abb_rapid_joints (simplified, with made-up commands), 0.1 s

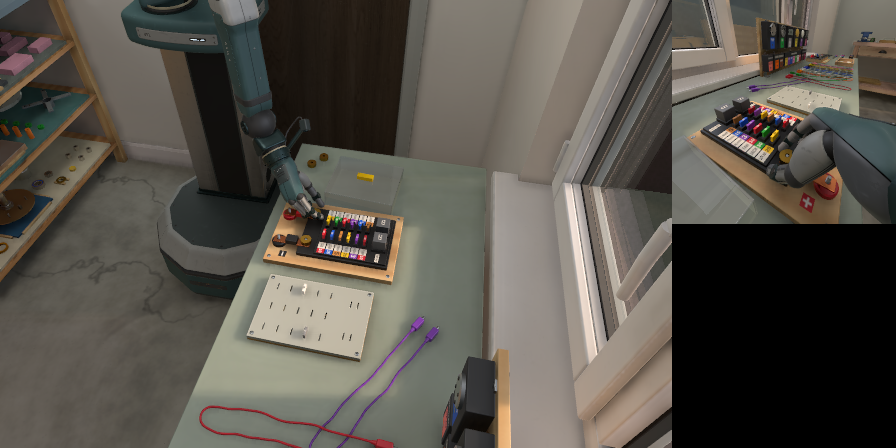R joints -48 64 108 -43 52, 425 459 742, -9 61 -79, 99 15 0, 12, tips 15 28 124, 15 66 125, 6 43 74. Torso joints 645. Base. Camera 1184 658 1533, -67 -14 -73, -20 98 -1
MoveAbsJ [-47.9,64.2,107.6,-42.7,52.4], v10, fine, tool0;
g_MoveTo 12.3;
Set_thumb [15.1,27.5,124.2];
Set_index [15.3,66.5,125.1];
Set_middle [6.5,43.2,73.8];
Set_torso [645.3];
Set_base [0.0,0.0,0.0];

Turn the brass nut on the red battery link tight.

MoveAbsJ [-46.1,63.3,112.3,-46.4,52.5], v200, fine, tool0;
g_MoveTo 11.6;
Set_thumb [15.7,28.2,124.4];
Set_index [15.2,66.6,125.1];
Set_middle [6.4,43.1,73.4];
Set_base [0.2,0.0,0.0];
